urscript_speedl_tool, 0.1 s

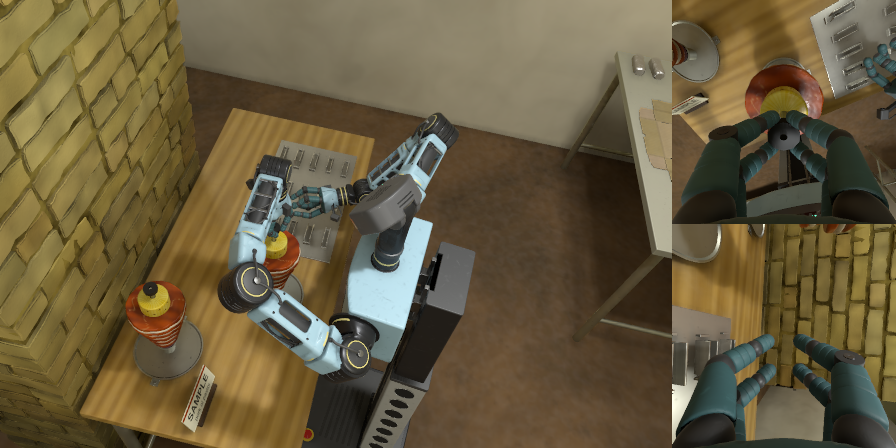R 9 1350 1124, -97 18 -17, -18 -98 -3, 19, tips 19 -18 131, 19 18 131, -19 18 131, -19 -17 131. L -47 1177 899, 0 100 1, 61 0 79, 6, tips 19 10 130, 19 -12 131, -19 -13 130, -19 14 130. Base. Camera 1531, 8 78 62, 99 -10 0

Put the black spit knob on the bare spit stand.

speedl(in_tool([0.000, 0.000, 0.000, 0.00, 0.00, 0.00]), a=5) # right
rq_move(211) # right
set_thumb([0.000, 0.000, 0.000]) # right
set_index([0.000, 0.000, 0.000]) # right
set_middle([0.000, 0.000, 0.000]) # right
set_ring([0.000, 0.000, 0.000]) # right
speedl(in_tool([-0.002, 0.001, 0.032, 0.00, 0.00, 0.00]), a=5) # left
rq_move(255) # left
set_thumb([0.000, 0.000, 0.000]) # left
set_index([0.000, 0.000, 0.000]) # left
set_middle([0.000, 0.000, 0.000]) # left
set_ring([0.000, 0.000, 0.000]) # left
set_base([0.000, 0.000, 0.00])
